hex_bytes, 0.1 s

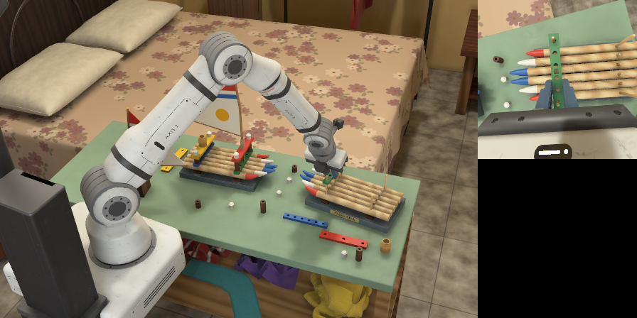R 211 1042 1323, 23 90 37, 84 0 -54, 17. Camera 1154, -3 59 80, 100 6 0

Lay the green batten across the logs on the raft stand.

7C27F887B800800800FFF
